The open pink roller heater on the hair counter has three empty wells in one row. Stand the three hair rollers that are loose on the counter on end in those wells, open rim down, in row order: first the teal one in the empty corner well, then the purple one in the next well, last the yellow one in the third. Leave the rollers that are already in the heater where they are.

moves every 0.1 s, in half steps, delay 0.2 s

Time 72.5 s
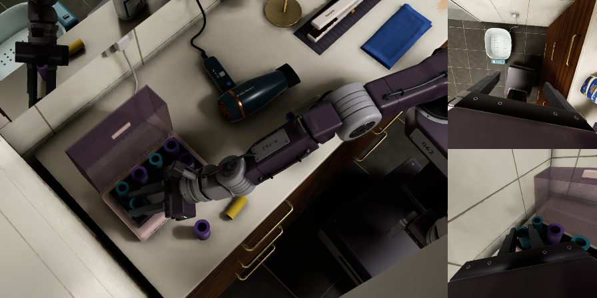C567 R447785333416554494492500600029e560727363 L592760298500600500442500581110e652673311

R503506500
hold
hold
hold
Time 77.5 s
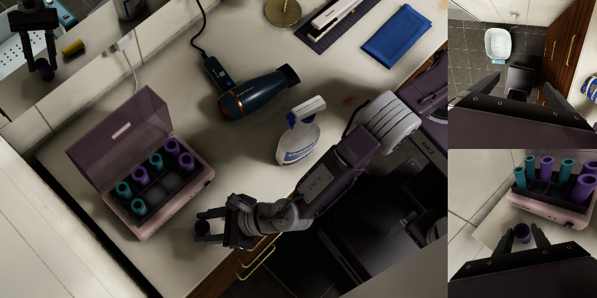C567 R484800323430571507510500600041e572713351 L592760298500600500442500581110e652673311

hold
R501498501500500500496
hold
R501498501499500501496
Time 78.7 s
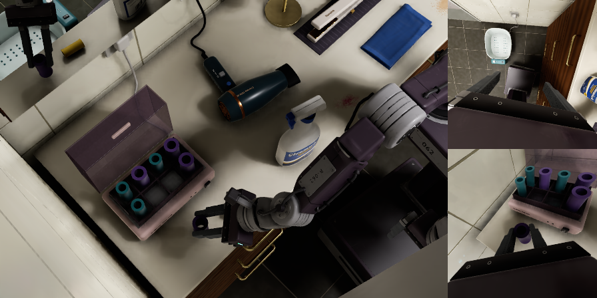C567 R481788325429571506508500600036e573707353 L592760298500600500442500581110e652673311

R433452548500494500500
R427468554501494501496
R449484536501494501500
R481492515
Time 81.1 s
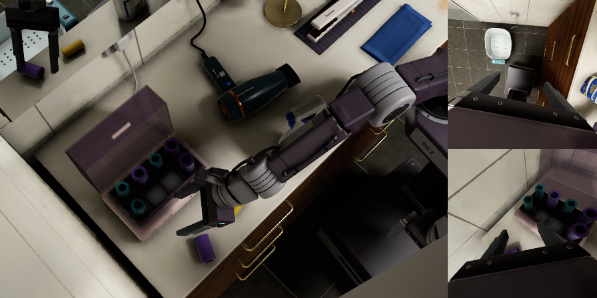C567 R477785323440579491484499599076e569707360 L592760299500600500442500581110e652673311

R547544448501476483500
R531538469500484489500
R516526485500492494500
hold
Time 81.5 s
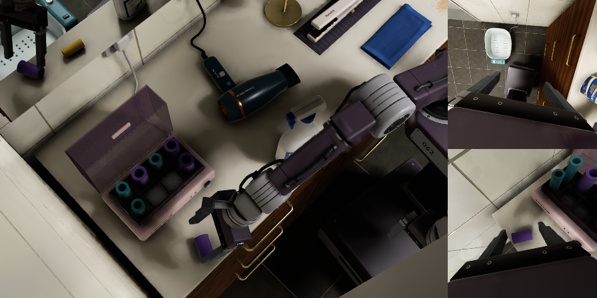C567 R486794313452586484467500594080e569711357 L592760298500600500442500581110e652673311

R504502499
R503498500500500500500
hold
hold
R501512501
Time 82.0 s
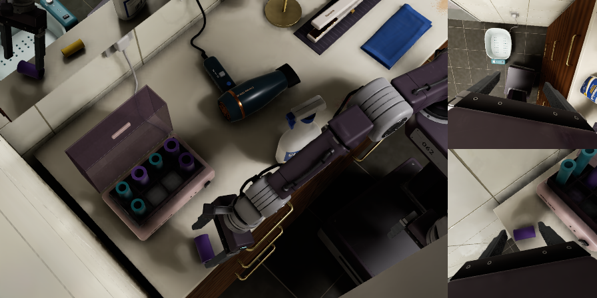C567 R487795312453587483466500594080e568712356 L592760298500600500442500581110e652673311

R501526501500498500496
R501540501
R501548501500500500496
R501542501
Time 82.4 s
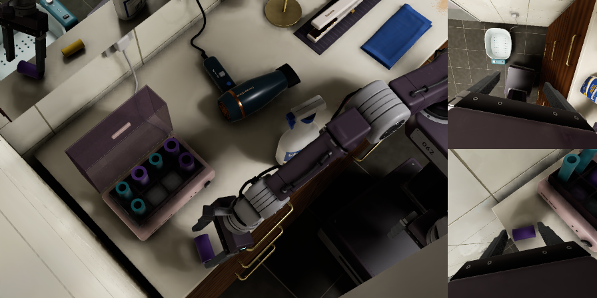C567 R487800312453587483465500594076e567715356 L592760298500600500442500581110e652673311

R503530500500500500497
R503514500
R503504500
hold
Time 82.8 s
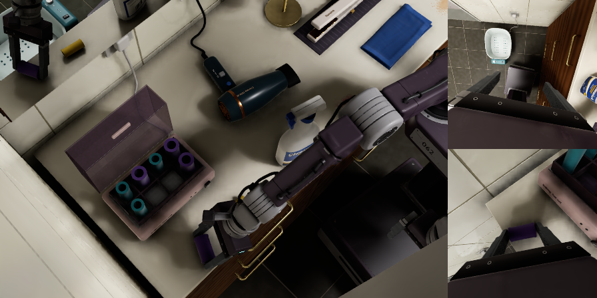C567 R487808312453587483465500594070e566719355 L592760298500600500442500581110e652673311

hold
hold
R503498500500500500496
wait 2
R501498501500500500496
hold
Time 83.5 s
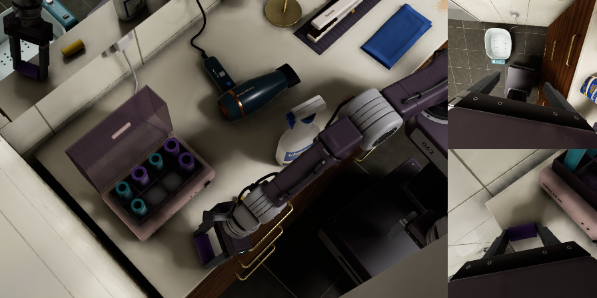C567 R487808312453587483465500594066e566719355 L592760298500600500442500581110e652673311

R501498501500500500496
hold
R503496500500500500496
hold
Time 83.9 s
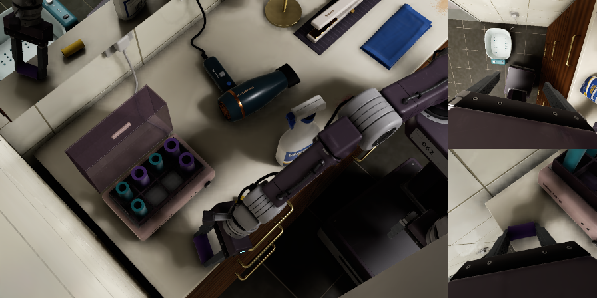C567 R487808312454587483465500594060e566719355 L592760298500600500442500581110e652673311

hold
R503492500500498503500
R503480503500496503500
R505474506500488500500
R507478510500476500500
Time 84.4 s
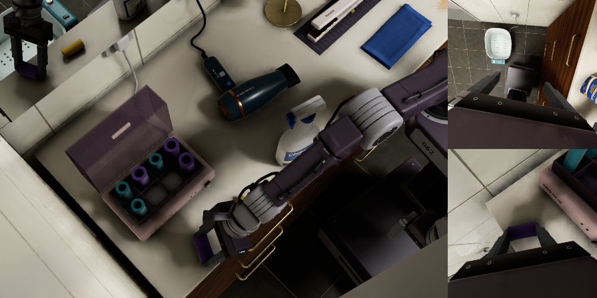C567 R487805312453586482463500593060e566717355 L592760298500600500442500581110e652673311

R509486513500468500500
R509492516500464500500
R509494516500462500500
R509496516500462500500
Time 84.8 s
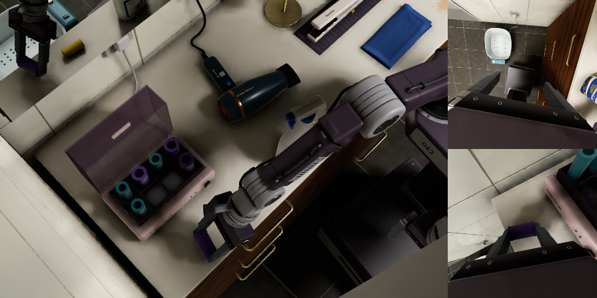C567 R488803315459586471443500582060e565713360 L592760299500600500442500581110e652673311

R511496515500462500500
R512498516500460500500
R512500516500460500500
R512504516500462500500
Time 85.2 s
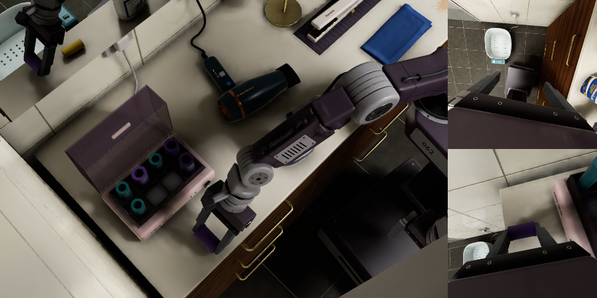C567 R490803318467586462425500566060e563712366 L592760298500600500442500581110e652673311

R511506515500466500500
R510510510500472500500
R507514507500480500500
R504516504
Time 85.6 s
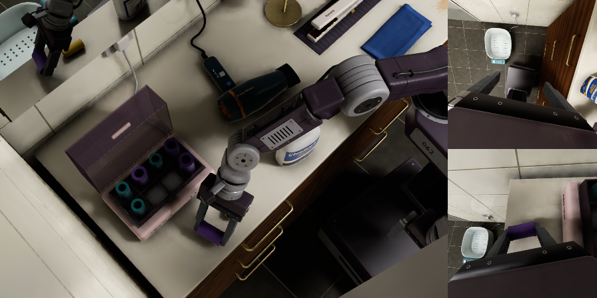C567 R491805321477586455411500546060e560715370 L592760299500600500442500581110e652673311

R504514502
hold
hold
hold
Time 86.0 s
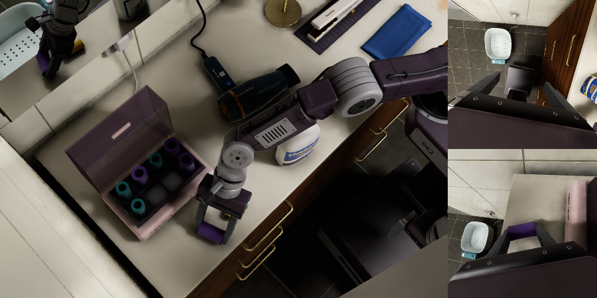C567 R492808321479586454409500542060e559717370 L592760299500600500442500581110e652673311

R503498500500500500510
hold
hold
hold
R503494500
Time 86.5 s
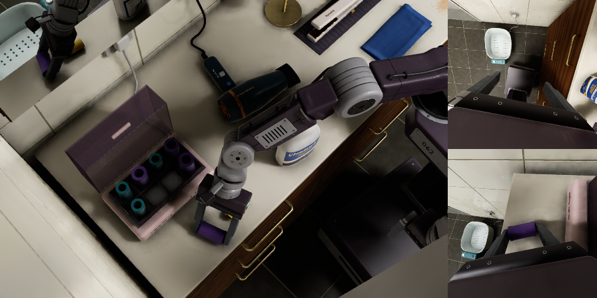C567 R492808321479587454409500542070e559717370 L592760299500600500442500581110e652673311

R503480500
R503462500
R503444500501498501500
R506434500506496503500
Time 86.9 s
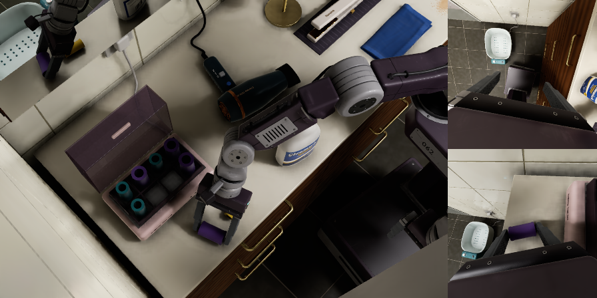C567 R492804321479586454409500542070e560715371 L592760299500600500442500581110e652673311

R510440505514488506500
R512454508522478507500
R514468509527474508500
R514476509528472510497
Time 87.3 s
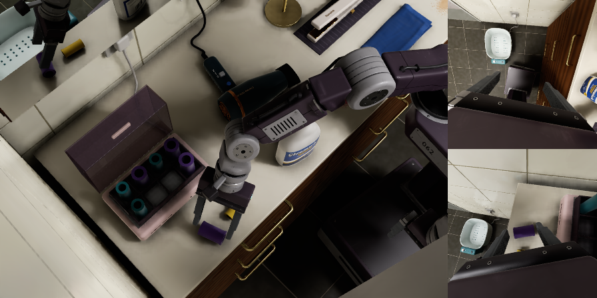C567 R493792322479590460406493534070e563708370 L592760299500600500442500581110e652673311

R514482506528472510500
R512486508528474510500
R511488506528474510500
R510488505528474510497
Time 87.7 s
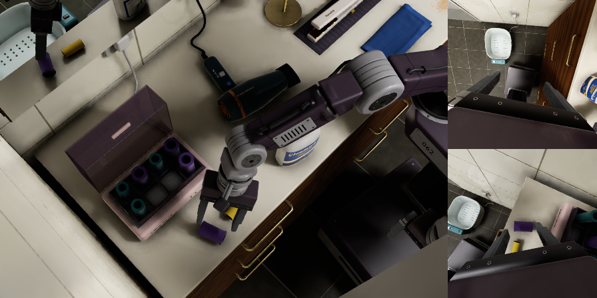C567 R495789324479595477402481510067e565707366 L592760299500600500442500581110e652673311

R510490505529474511500
R510492505529472511500
R507494505528472510500
R506494503528474510497
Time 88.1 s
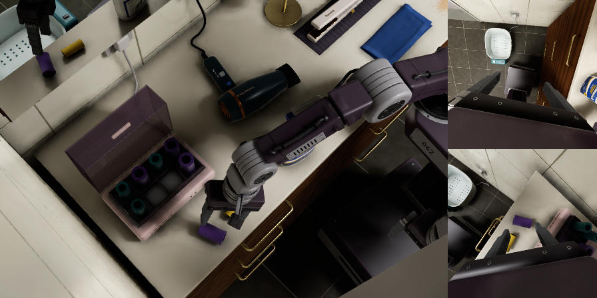C567 R497787325475596492405474485064e568706362 L592760298500600500442500581110e652673311

R504494502528474510500
R504494502526474511500
R504496502526474511500
R503494500528472510500
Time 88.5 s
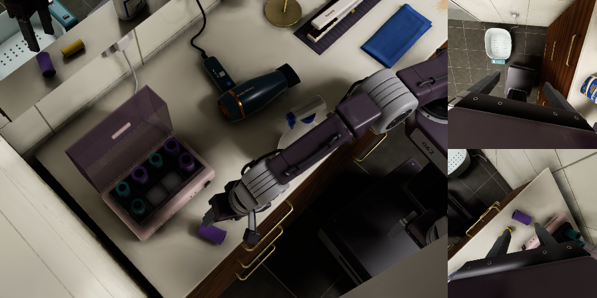C567 R497786325469595504410472465061e570707357 L592760298500600500442500581110e652673311

R501496499528474510500
R500496497528474510497
R499496496528474510500
R499496496528472512500
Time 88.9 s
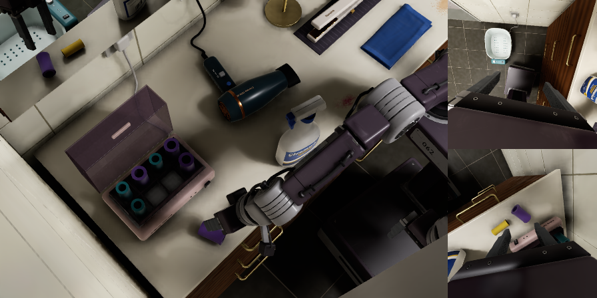C567 R497786325461591516421476443061e573709353 L592760298500600500442500581110e652673311

R499500496528472512500
R497498494526474511500
R495500494528474510500
R495502491528474510500
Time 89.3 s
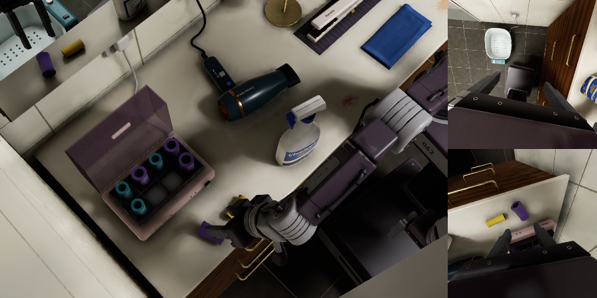C567 R496786324450583524436483425058e575710348 L592760298500600500442500581110e652673311

R493504490526474511500
R493506490525476509500
R496508493520480506500
R499510496513486505500
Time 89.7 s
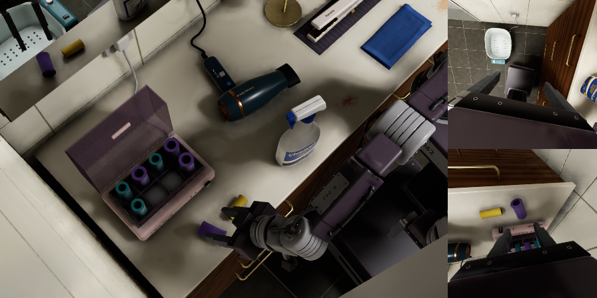C567 R494787322440574529452496412058e577713345 L592760298500600500442500581110e652673311

R500506500
R500502500501498501500
hold
hold
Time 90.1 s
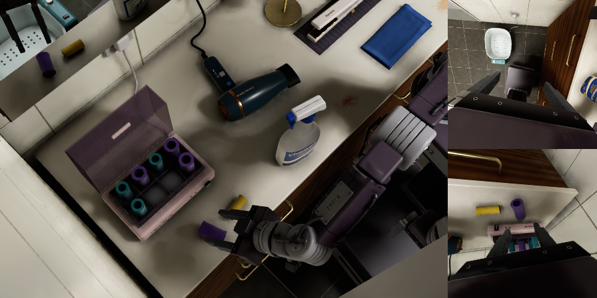C567 R494788321436571530458500409058e578715344 L592760298500600500442500581110e652673311

hold
R503510503500502500497
R503524503
R501542504500502503500
R500554503500502503496
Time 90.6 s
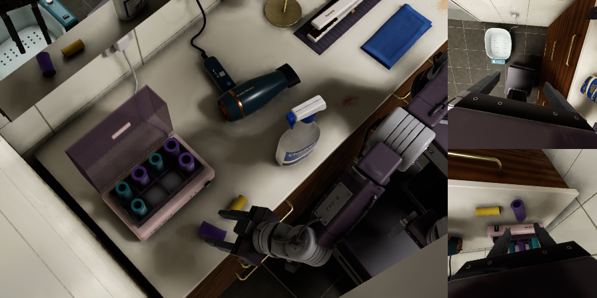C567 R494791321436571530457500410055e577716343 L592760298500600500442500581110e652673311

R501556501500502500500
R503550500500500500496
R503538500
R503526500
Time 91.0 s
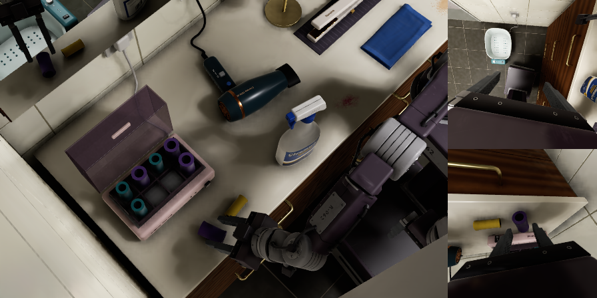C567 R494803321436570531456500410047e576724341 L592760298500600500442500581110e652673311

R501512501
hold
hold
R501496501500500500497
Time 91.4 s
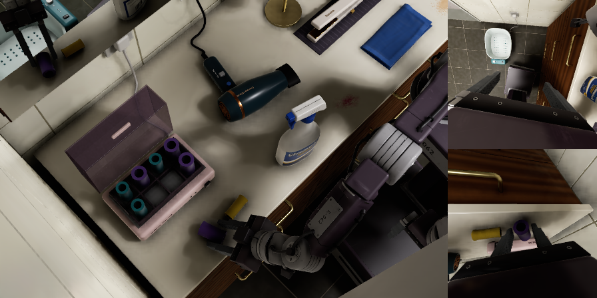C567 R494806321436570531456500410047e575727341 L592760298500600500442500581110e652673311

hold
hold
R503498500
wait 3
R501498501500500500496
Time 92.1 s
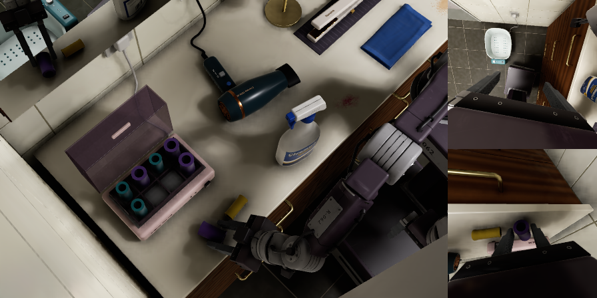C567 R494806321436570531456500410044e576727341 L592760298500600500442500581110e652673311

hold
hold
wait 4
R501498501500500500496
hold
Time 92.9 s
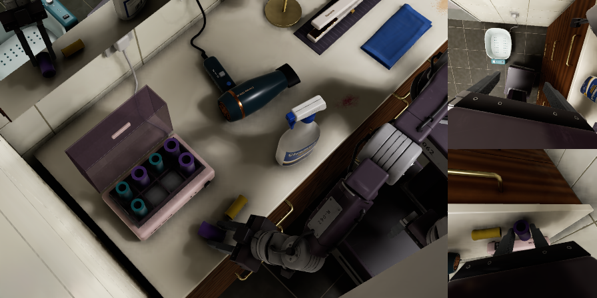C567 R494806321436570531456500410036e575727341 L592760298500600500442500581110e652673311

R501498501500500500496
hold
R503498500500500500496
R503488500
R501472501
R498454504493506501500
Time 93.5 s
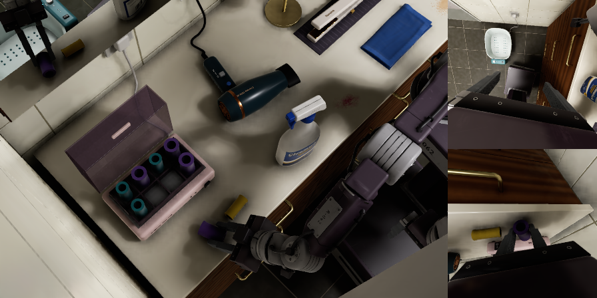C567 R494805321436570531456500410035e576727341 L592760298500600500442500581110e652673311

R495440507486514502500
R493440510480520505500
R488450511476524506500
R487464512474526507500
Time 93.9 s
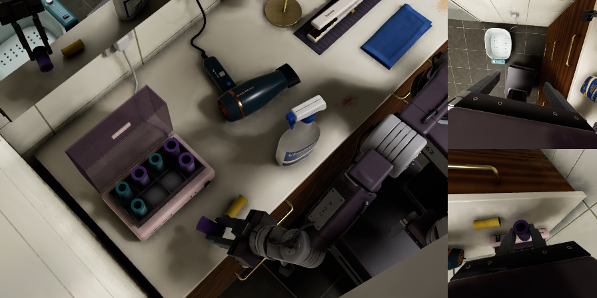C567 R492795322438572530449492414035e576719343 L592760298500600500442500581110e652673311

R485472511474528507500
R485478511474528507500
R487480512473528506500
R487482512473526506500
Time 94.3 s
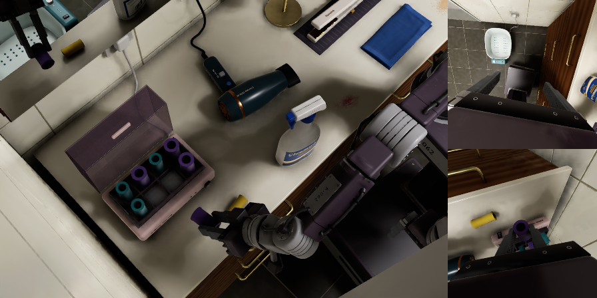C567 R489789324440575528434474429035e574716346 L592760298500600500442500581110e652673311

R488484511473526506500
R487486509474526507500
R485486511474526507500
R485488511473526506500
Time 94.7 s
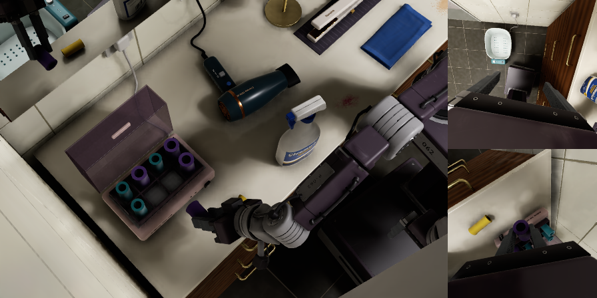C567 R485786327442577524423457452035e572714349 L592760298500600500442500581110e652673311

R485488511473526506500
R487490509473526506500
R488490511473528506500
R487492512474528507500
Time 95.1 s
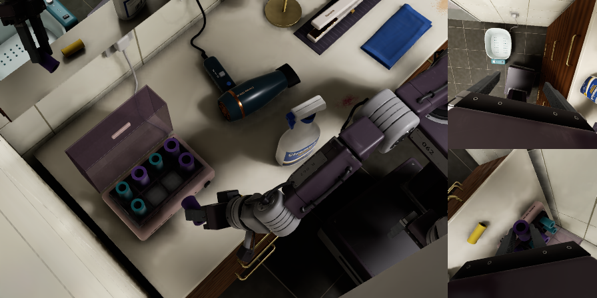C567 R482784328443579520419448474035e571713352 L592760298500600500442500581110e652673311

R487492509474526507500
R487492509474526507500
R485492511471526507500
R485492511471526507500
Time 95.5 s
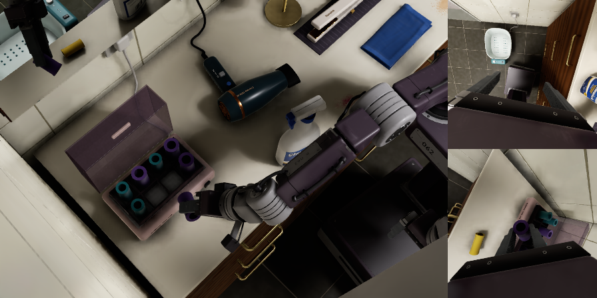C567 R479783331442580516419441505035e569712355 L592760298500600500442500581110e652673311

R485492511473526506500
R487492509473526506500
R487494509473526506500
R485494511474526507500
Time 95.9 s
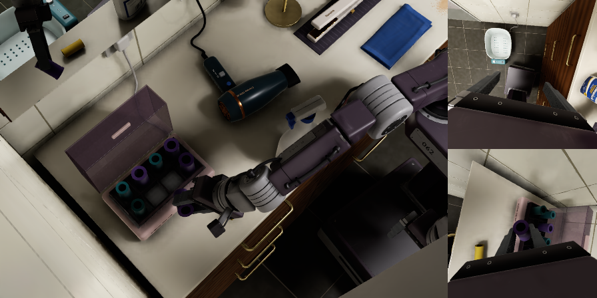C567 R476782333442580511424441529035e568711358 L592760299500600500442500581110e652673311

R485494511474528507500
R485494511473528506500
R487494509473526506500
R487496509474526507500
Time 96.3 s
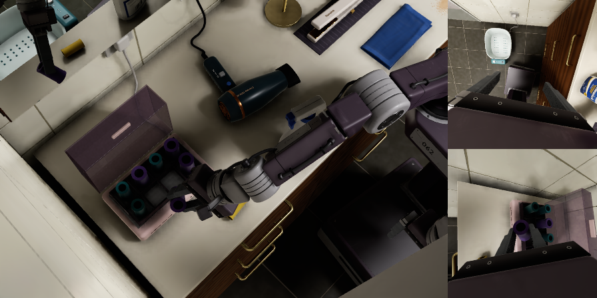C567 R472781335440580508435446554035e567710360 L592760298500600500442500581110e652673311

R485496511474526507500
R485496511473526506500
R485496511473526506500
R485496511474526507500
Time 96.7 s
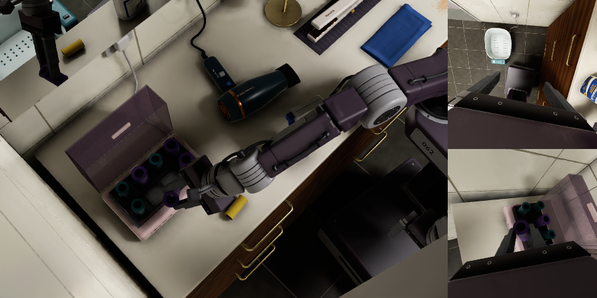C567 R468781337438578504450456575035e566710362 L592760298500600500442500581110e652673311

R485496511474526507500
R485496511471526507500
R487498509471528507500
R485498511474528507500
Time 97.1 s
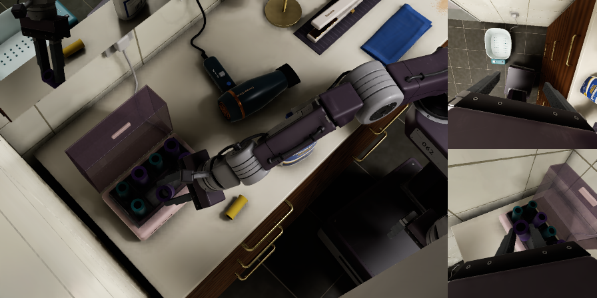C567 R465781339435576501468470590035e565710364 L592760299500600500442500581110e652673311

R485498511474526507500
R485500511473526506500
R487502509473524506500
R490502510479522506500
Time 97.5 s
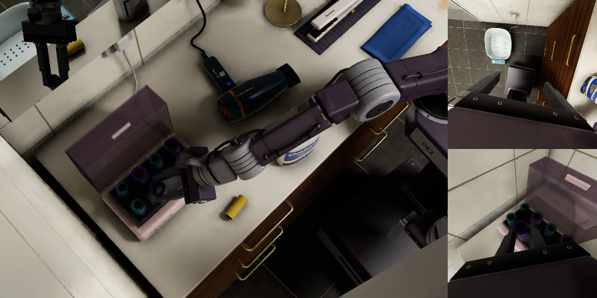C567 R461781341431572500490490599035e563711366 L592760299500600500442500581110e652673311

R493504507486516505500
R496504504491510502500
hold
R503496500
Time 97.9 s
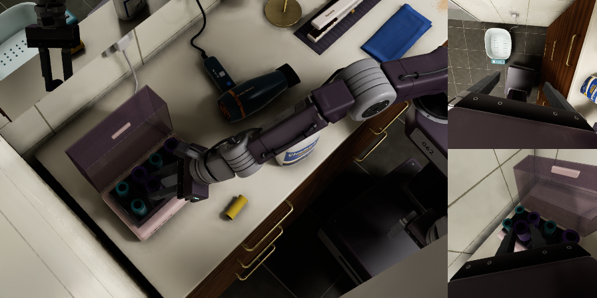C567 R459782342429571500500500600035e562712366 L592760299500600500442500581110e652673311

hold
hold
hold
hold
R503508500
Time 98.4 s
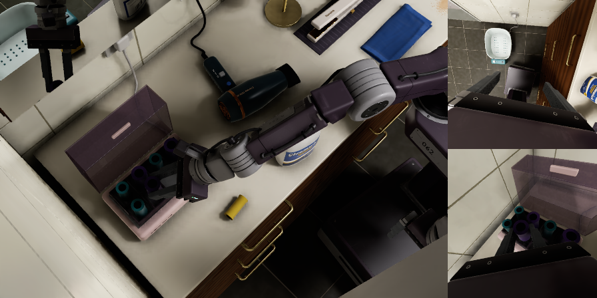C567 R459782342429571500500500600035e563712366 L592760299500600500442500581110e652673311

R504516499
R504522499
R503524500
R503522500
R503514500
